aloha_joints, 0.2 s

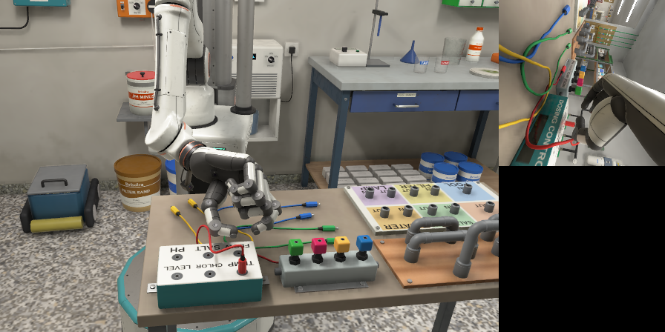R joints -6 31 120 -36 -67 -25, 701 237 94, 88 22 -41, -16 97 16, 10, tips 24 44 155, 25 89 157, 9 62 105, -14 57 93, -30 55 85. Torso joints 527. Base. Camera 1348 288 547, -90 -7 -43, -9 100 3
[-0.111, 0.534, 2.099, -0.631, -1.177, -0.429, 0.07, 0.024, 0.044, 0.155, 0.025, 0.089, 0.157, 0.009, 0.062, 0.105, -0.014, 0.057, 0.093, -0.030, 0.055, 0.085, 0.527, 0.000, 0.000, 0.000]

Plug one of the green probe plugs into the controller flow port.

[-0.150, 0.489, 2.120, -0.628, -1.069, -0.303, 0.07, 0.024, 0.044, 0.155, 0.024, 0.089, 0.157, 0.009, 0.062, 0.105, -0.014, 0.057, 0.093, -0.030, 0.055, 0.085, 0.527, 0.000, 0.000, 0.000]
